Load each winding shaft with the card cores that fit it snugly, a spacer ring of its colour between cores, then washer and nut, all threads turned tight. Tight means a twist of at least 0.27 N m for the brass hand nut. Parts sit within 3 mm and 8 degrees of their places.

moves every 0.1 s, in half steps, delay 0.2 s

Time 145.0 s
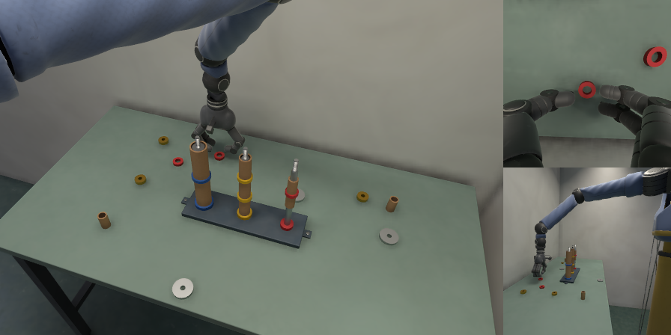C545 R480710478499600500405499530036t500470658i515528660m485529660e512545405

R502496496
hold
hold
hold
R500510498
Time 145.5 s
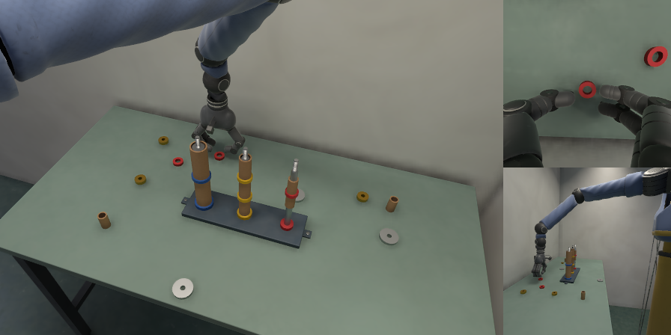C545 R480710478499600500405499530036t500470658i515528660m485529660e512545405

R502524496
R500530496
R500524498
R500520498
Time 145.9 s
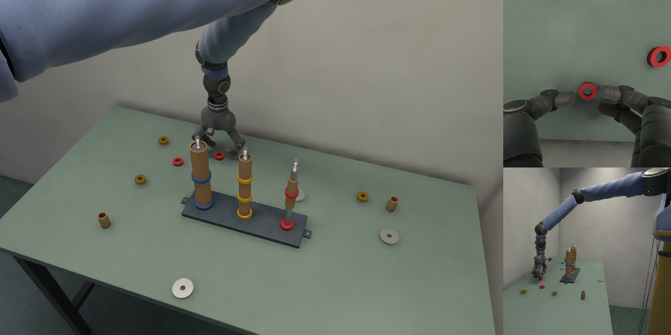C545 R480712478498600500405498530036t500470658i515528660m485529660e511546406

R500516496
R500510496
hold
Rt500500501
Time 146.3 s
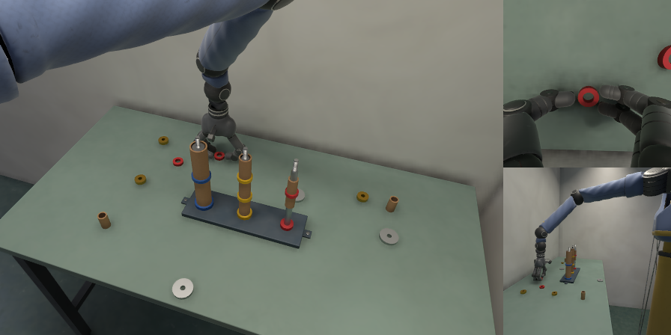C545 R480718478498600500405499530036t500470658i515528660m485529660e509549407

hold
Rt500506501i500496501m500496501
Rt500505501
R498500498i500495500m500495500
Rt500502500i500495500m500495500
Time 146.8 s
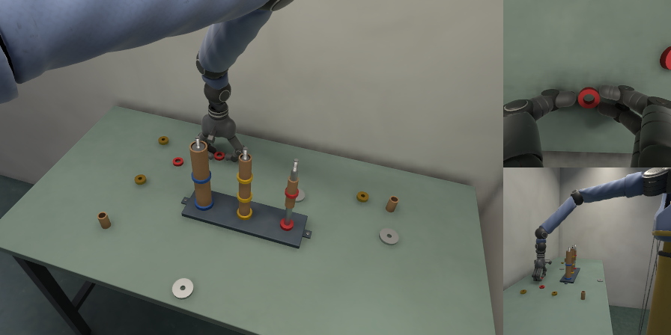C545 R480718478499600500405499530032t500473658i515527660m485527660e509549408

Rt500497500i500495500m500498500
Rt500498500i500499500
Rt500501499i500499499m500499499
Rt500504499m500498499
hold
Rt500504499i500497499m500497499
